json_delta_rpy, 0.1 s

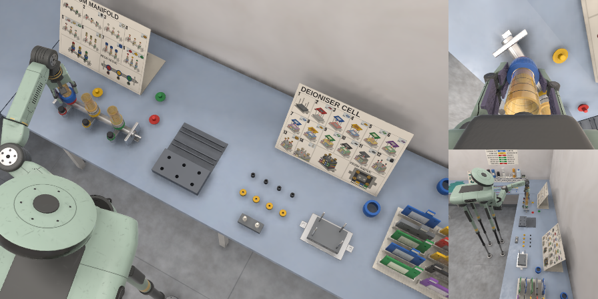R 706 347 108, 0 0 -100, 67 -74 0, 55. Base. Camera -63 -516 1771, 38 12 -92, 25 -97 -2

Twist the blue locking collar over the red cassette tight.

{"arm": {"rotation": {"roll": 0.0, "pitch": 0.0, "yaw": -7.9}, "grip": 0.38}}
